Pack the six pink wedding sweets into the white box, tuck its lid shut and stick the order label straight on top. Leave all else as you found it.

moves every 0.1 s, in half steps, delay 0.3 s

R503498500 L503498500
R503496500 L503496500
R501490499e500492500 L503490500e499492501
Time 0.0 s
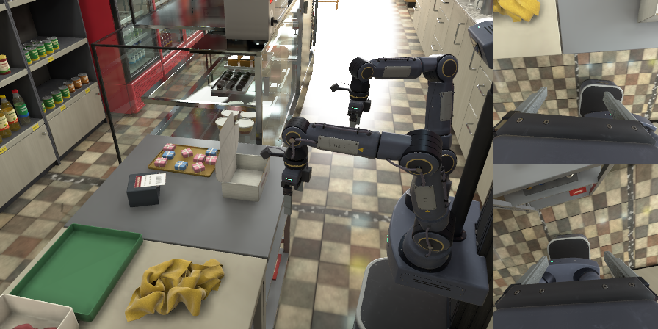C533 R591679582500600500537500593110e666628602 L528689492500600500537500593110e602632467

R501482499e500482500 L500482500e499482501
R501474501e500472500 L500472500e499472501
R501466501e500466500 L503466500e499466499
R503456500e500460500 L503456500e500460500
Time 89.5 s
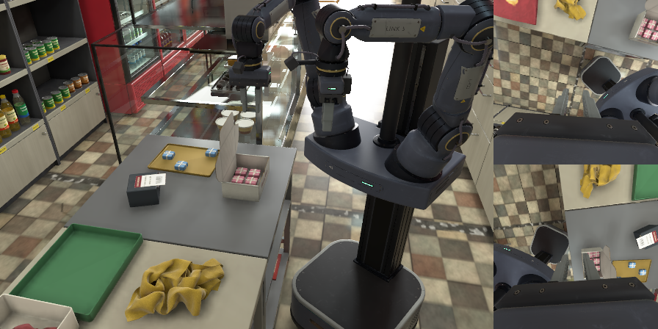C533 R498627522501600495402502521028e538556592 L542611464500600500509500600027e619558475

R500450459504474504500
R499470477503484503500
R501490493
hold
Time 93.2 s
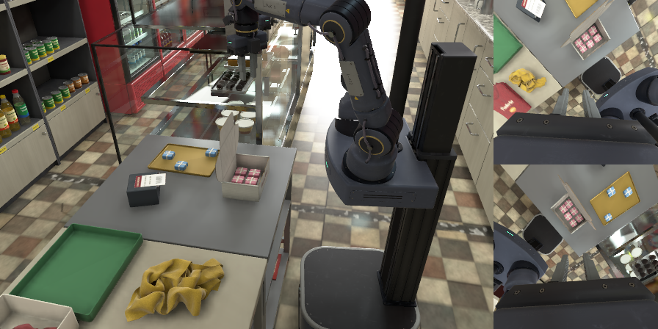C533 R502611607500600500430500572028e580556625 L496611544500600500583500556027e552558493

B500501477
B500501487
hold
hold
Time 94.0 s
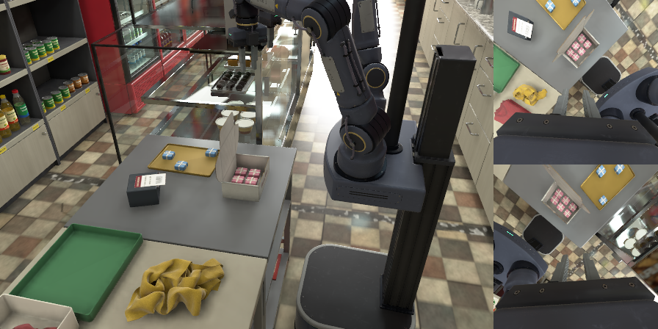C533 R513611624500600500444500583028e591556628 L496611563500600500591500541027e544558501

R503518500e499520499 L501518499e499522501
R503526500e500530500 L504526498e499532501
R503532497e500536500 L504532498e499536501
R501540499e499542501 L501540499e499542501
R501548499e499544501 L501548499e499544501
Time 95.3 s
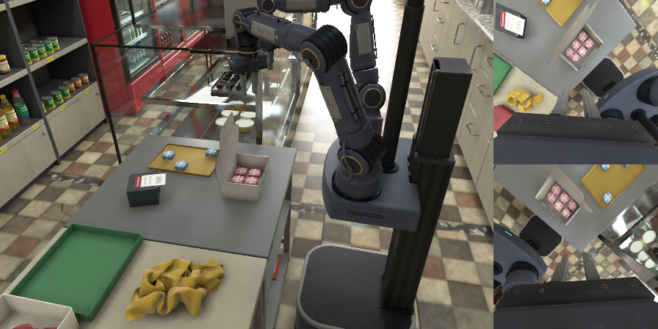C533 R513633624500600500444500583028e591575628 L496633563500600500591500541027e544577501

R503542497e500544500 L503542497e500544500
R503542500e499544501 L503540500e497544500
R503542500e499542501 L503542500e497542500
R501540499e499542499 L501542499e499542501
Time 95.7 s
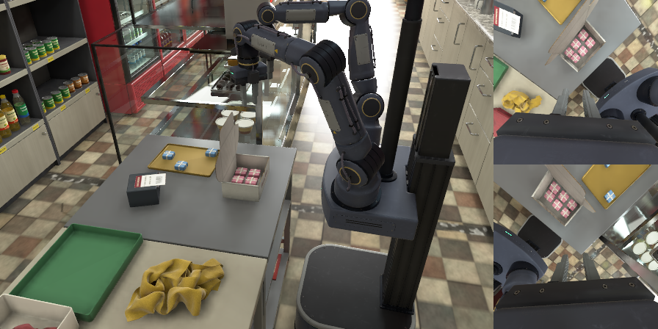C533 R513642624500600500444500583028e591584628 L496642562500600500591500541027e544586501

R501540499e499542499 L501542499e499544501
R501540499e499544499 L501540499e499544501
R503542500e499544501 L501540499e499544501
R503544500e499544501 L501544499e499544501
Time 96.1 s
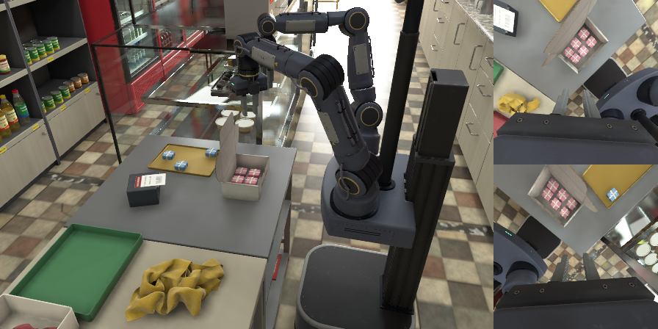C533 R513651624500600500444500583028e591593628 L496651562500600500591500541027e544595501

R503542500e499544501 L503544500e499544501
R501542499e499544499 L501542499e499544501
R501542499e499544499 L501542499e499544501
R501544499e499544499 L501544499e499544501
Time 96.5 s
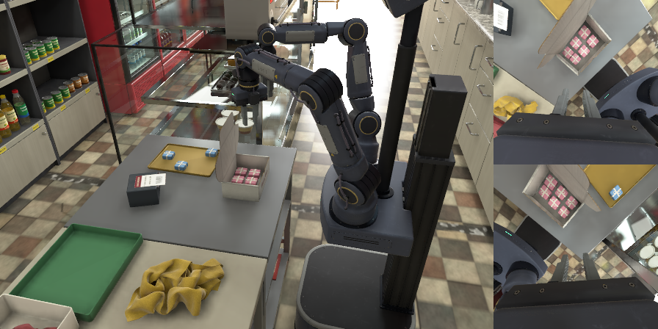C533 R513660624500600500444500583028e591602628 L496660563500600500591500541027e544604501

R501538499e499542501 L503538500e499542501
R501542499e499542501 L503540500e499542501
R501540499e500542500 L501540499e499542501
R503542500e499544499 L501542499e500544500
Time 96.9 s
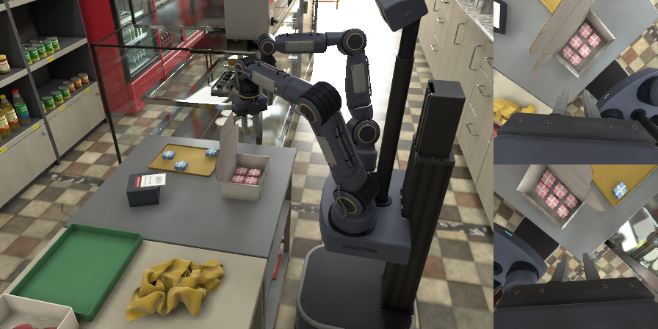C533 R513668624500600500444500583028e591611628 L496668562500600500591500541027e544613501

R501540499e499544499 L501542499e500544500
R501540499e500544500 L503542500e499544501
R501540499e499542501 L501540499e499544501
R503540500e500544500 L501538499e499544501
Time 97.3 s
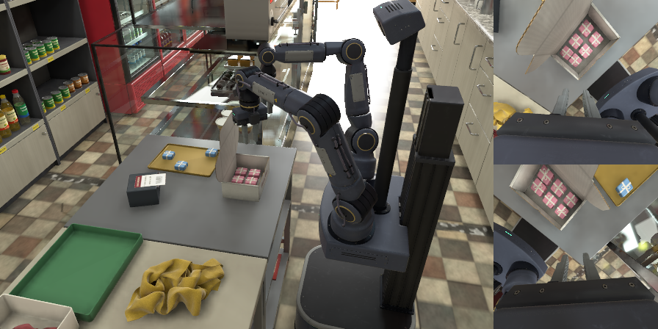C533 R513678624500600500444500583028e591620628 L496678563500600500591500541027e544622501

R503534500e499544499 L501534499e499544501
R501524499e499538499 L503526500e499538501
R501516499e497526500 L503518500e499526501
R501508499e497512500 Le499512501
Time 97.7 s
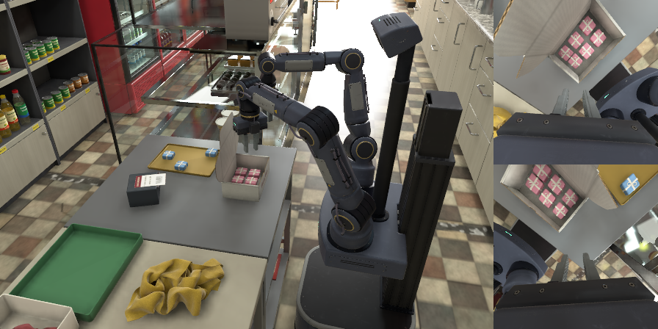C533 R513687624500600500444500583028e591629628 L496686562500600500591500541027e544631501

hold
L501500499
hold
hold
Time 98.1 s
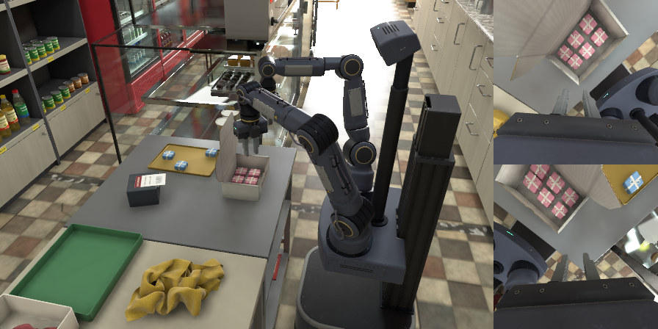C533 R513690624500600500444500583028e591635628 L496689563500600500591500541027e544637501

R499500499500498500500 L499500499500502500500
R486498501499490501500 L486494495500510500500
R470496503499478501500 L469488493503518500500
R456496503499470501500 L453482489504526501500
R451496503497464503500 L447478487504532501500
R446494505496462502500 L443478485503534500500
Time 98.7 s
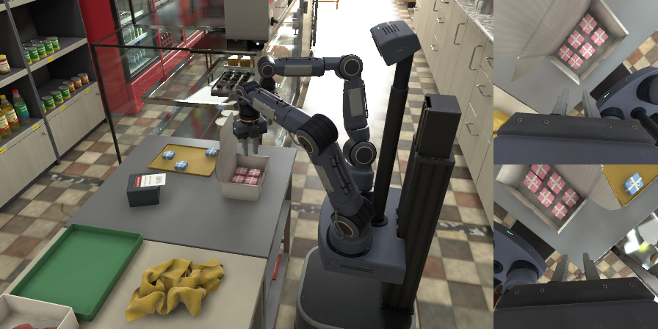C533 R512690624500600500441500581028e590635628 L495689562500600500592500539027e543637501

R446494505497462503500 L446480485503534500500
R445494504497462503500 L444484487504534501500
R448492503497462503500 L447486487504534501500
R448494503497462503500 L447498487504532501500
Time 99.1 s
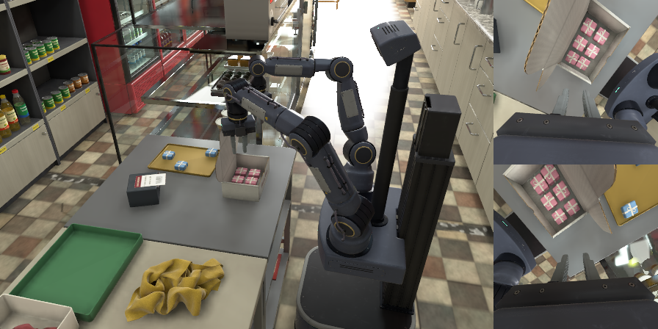C533 R502689625499600498424501565028e580637628 L484685560500600503598499519027e538639503

R449494505497464503500 L451508488503532503500
R453494503497468503500 L457516490501530501500
R462494503499474501500 L466520493501524501500
R479498502499484501500 L480516495503514500500
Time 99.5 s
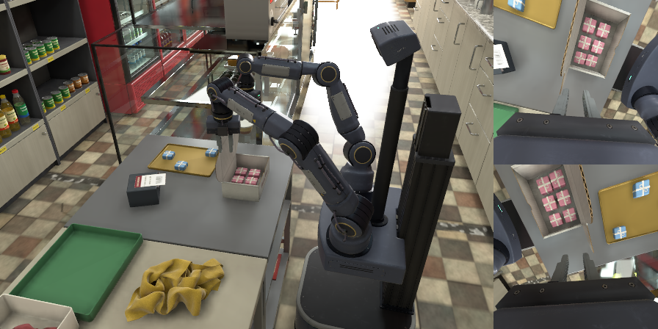C533 R490687625498600495409500541028e568642628 L473683557501600505600499494027e531644505

hold
hold
R501498499
hold
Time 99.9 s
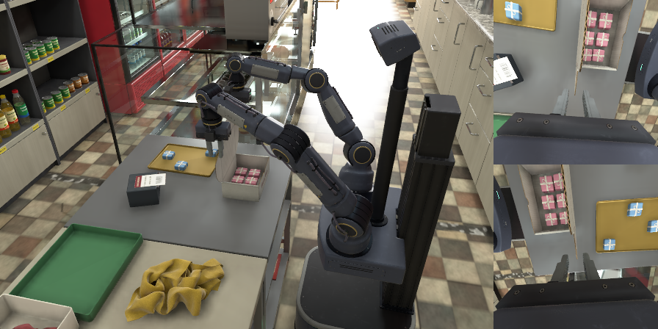C533 R482687626499600493403500523028e559647627 L465687555502600507597500477027e526647506

hold
hold
hold
R503498500 L501498501
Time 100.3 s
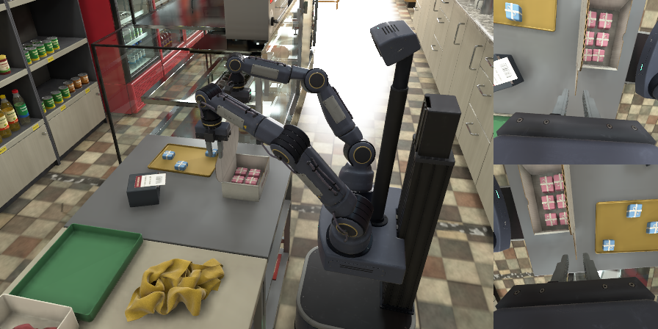C533 R482687626498600493403500523028e559647627 L465687555502600507597500477027e526647506

L503498503
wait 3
R503528500 L501528499
R503554500501498499500 L500554497499500501500
R503560500 L500560497
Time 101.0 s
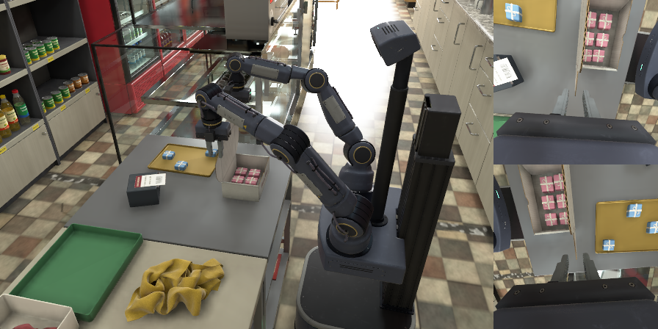C533 R482687626498600493403500523028e559647627 L465687556502600507597500477027e526647506

R501546499 L500544497
R501524499 L501524499
R503508500
L503500500
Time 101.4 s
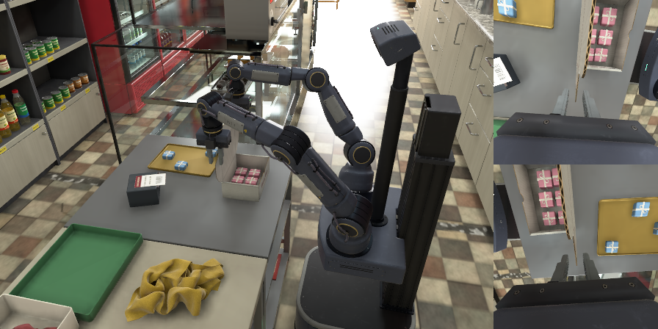C533 R482695626499600494403500522028e560647628 L465695555501600506597500477027e526647504

R503498500499500501473 L503498500500500500474
hold
L501498499
hold
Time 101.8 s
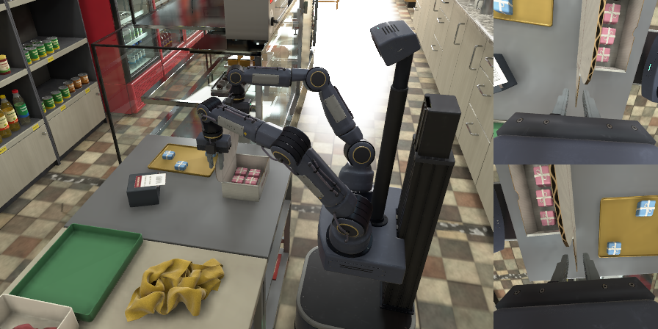C533 R482699626499600494403500522028e561647629 L465698555501600506597500477027e526647503

hold
R501498499
hold
hold
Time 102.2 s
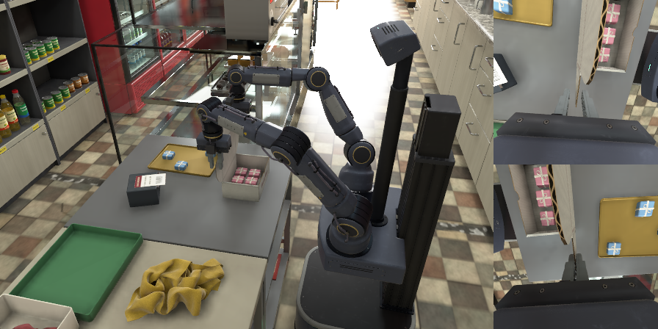C533 R482699626498600493403500522002e561646629 L465698555501600506597500477015e526647503

R501498499500502500500
R506498497500510500500 L507498498500490500500
R511498497500522500500 L511498500500478500500
R514498494500530500500 L515500498500470500500
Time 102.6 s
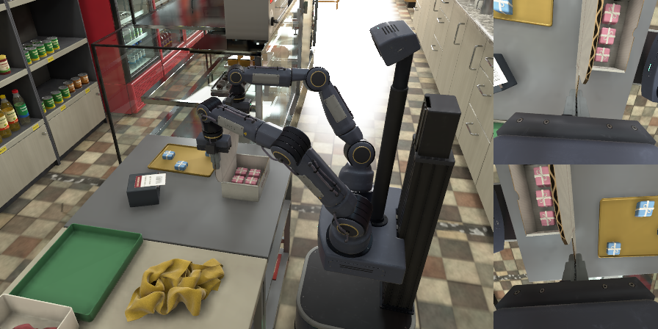C533 R482699626498600493403500523001e561646629 L465698555501600506597500477001e526647503

R515498492500536500500 L517500499500466500500
R515498492500536500500 L517500499500464500500
R517498491500538500500 L518498501500462500500
R515498489501538499500 L517498502500462500500
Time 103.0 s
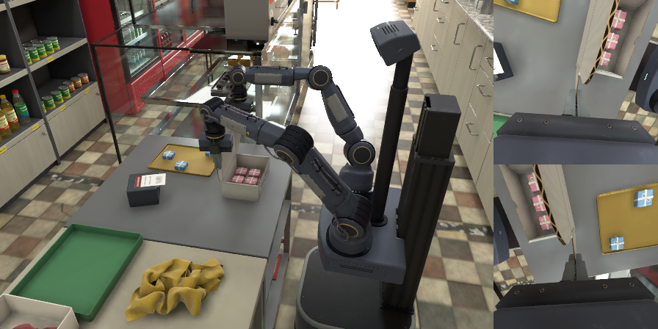C533 R484699626497600493408500538001e563645629 L467698555500600507600500493001e528646502

R514498488501538499500 L517498502500464500500
R514500488500538500500 L517498505500462500500
R514500488500538500500 L517498505500462500500
R512498487501536499500 L516500506500462500500
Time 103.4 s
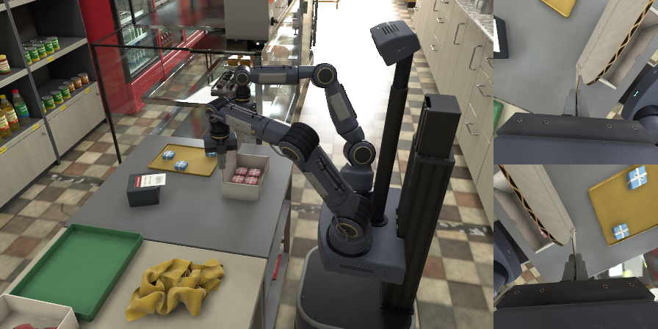C533 R487698624496600494421500562001e567642628 L470698555498600506598500520001e532643502

R509498487501536499500 L516498506500462500500
R509498487500536500500 L517498508501464501500
R511498485500538500500 L516498509501464501500
R509498484501538499500 L515498511500462500500
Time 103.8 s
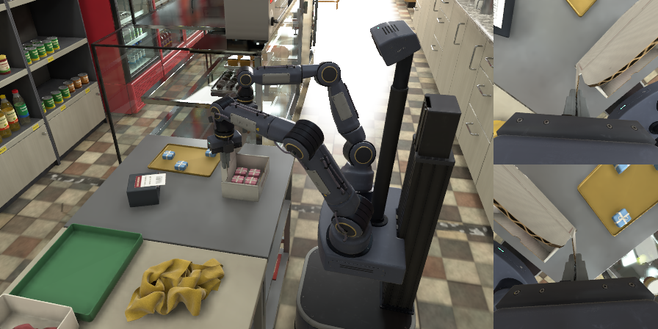C533 R489698621494600496441500581001e571640626 L473698556497600506589500546001e535641502

R506498484501538499500 L513498509500462500500
R506500484500538500500 L512500511500462500500
R506498484500536500500 L512500511501464501500
R505498483500538497500 L510500512501464501500
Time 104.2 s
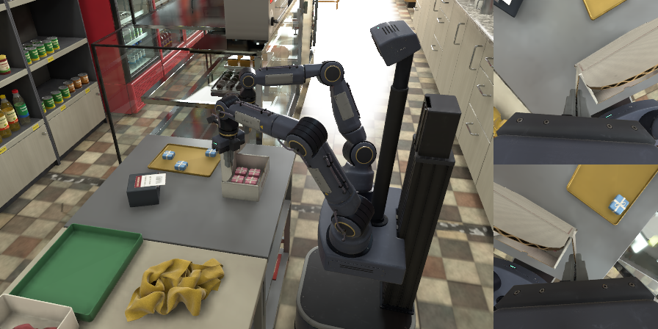C533 R490698619493600498462500592001e573639624 L476698558495600505575501566001e537640503

R504498484500536497500 L510498512500464500500
R504500484500538497500 L509498514500462500500
R502498483500538500500 L509500514501462501500
R502500483501538501500 L509500514502464504500
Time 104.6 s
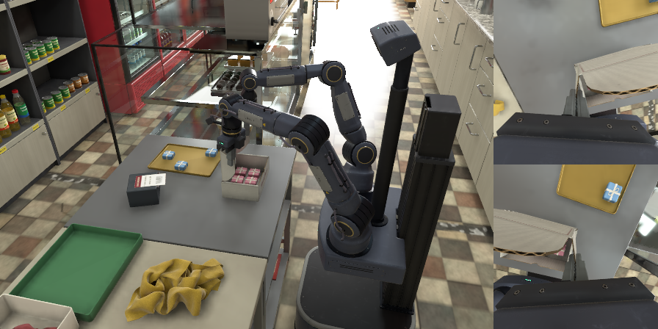C533 R491698615493600500492500600001e574638622 L478698560494600503552500585001e539639504

R504502484500534506500 L510502512502466507500
R511506485502526515500 L517506508506472517500
R519512488507518525500 L523512502508482527500
R526516489508510532500 L527518498510490534500
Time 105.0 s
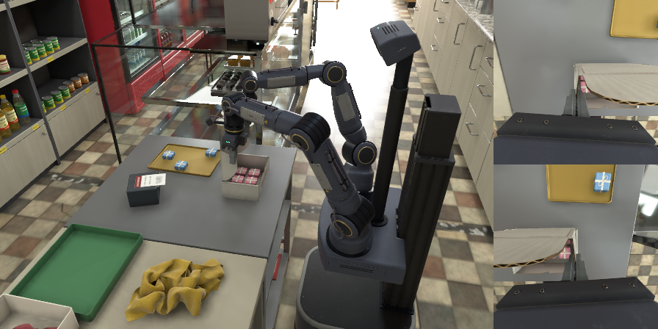C533 R491699612492600502518500598001e574637620 L480699564492600502528501596001e540638507

R527518492508502535500 L525520493510496536500
R525520493508500535500 L524522492510500536500
R524520495508500532500 L522522493508502535500
R520520496508500529500 L520522494508500532500
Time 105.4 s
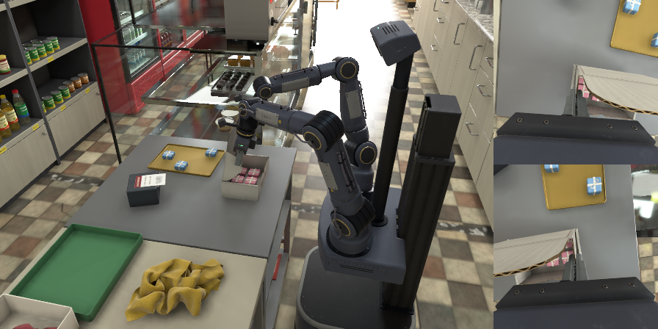C533 R495702610473596507530501595001e585634621 L484702564473596505516499599001e548635502

R517516497507500525500 L515518495507500528500
R511510497503500514500 L511512497
hold
hold
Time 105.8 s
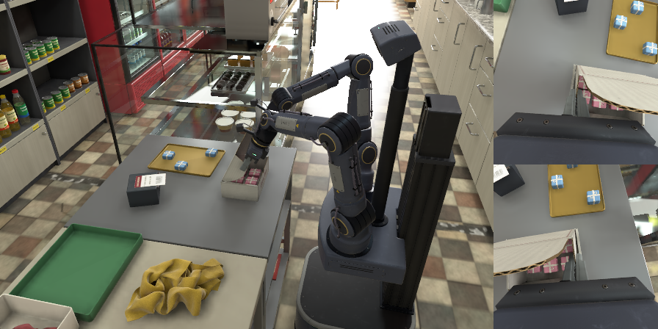C533 R499706609453587512529503596001e598632624 L488706563453588511517497599001e557633494

hold
L501500499501500501523
hold
hold
hold
